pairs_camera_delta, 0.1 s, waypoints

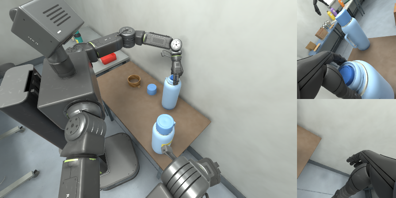R 153 230 421, 0 62 78, 93 -29 24, 81, tips 13 -10 103, 18 89 104, 3 90 105, -11 90 102, -24 88 86. L 162 -130 859, 0 63 78, -12 -77 62, 75, tips 12 5 104, 20 -84 105, 5 -83 105, -8 -34 49, -18 -34 44. Base. Camera 872, 0 -62 -78

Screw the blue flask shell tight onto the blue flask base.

R: position x=+1 y=+0 z=+0 rotation rx=+0.0 ry=+0.1 rz=+0.0 | L: position x=+1 y=+0 z=-1 rotation rx=+0.2 ry=-0.1 rz=-0.1 grip=+1 thumb thumb_x=+0 thumb_y=+0 thumb_z=+0 index index_x=+0 index_y=+0 index_z=+0 middle middle_x=+0 middle_y=-2 middle_z=+0 ring ring_x=+0 ring_y=+0 ring_z=+3 little little_x=+0 little_y=+0 little_z=+3
